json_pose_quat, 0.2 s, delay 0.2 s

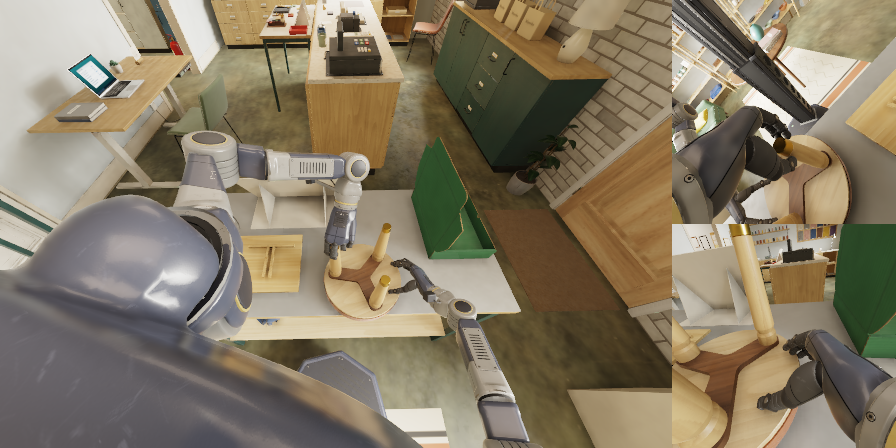R 480 29 73, -18 69 -70, 91 38 14, 86, tips 25 -3 125, 21 98 126, 4 98 125, -13 99 122, -28 99 105. L 390 217 257, 0 0 -100, 96 29 0, 28, tips 15 -25 124, 23 -68 125, 6 -67 125, -10 -43 56, -21 -37 54. Base. Head 32 54. Camera 119 39 829, 49 31 -82, 53 -85 -1
{"right": {"position": [0.480, 0.029, 0.073], "rotation": [0.282, -0.489, -0.781, -0.266], "gripper": 0.086, "thumb": [0.025, -0.003, 0.125], "index": [0.021, 0.098, 0.126], "middle": [0.004, 0.098, 0.125], "ring": [-0.013, 0.099, 0.122], "little": [-0.028, 0.099, 0.105]}, "left": {"position": [0.390, 0.217, 0.257], "rotation": [0.001, 0.596, 0.803, 0.001], "gripper": 0.028, "thumb": [0.015, -0.025, 0.124], "index": [0.023, -0.068, 0.125], "middle": [0.006, -0.067, 0.125], "ring": [-0.010, -0.043, 0.056], "little": [-0.021, -0.037, 0.054]}, "base": [0.000, 0.000, 0.000], "head": [0.557, 0.941]}

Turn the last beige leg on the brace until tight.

{"right": {"position": [0.477, 0.031, 0.068], "rotation": [0.276, -0.486, -0.785, -0.267], "thumb": [0.015, -0.004, 0.125], "index": [0.021, 0.097, 0.126], "ring": [-0.012, 0.098, 0.122]}, "left": {"rotation": [0.001, 0.217, 0.976, -0.001], "gripper": 0.033, "thumb": [0.015, -0.023, 0.124], "index": [0.023, -0.070, 0.125], "middle": [0.006, -0.070, 0.125], "ring": [-0.010, -0.041, 0.061], "little": [-0.021, -0.038, 0.058]}}
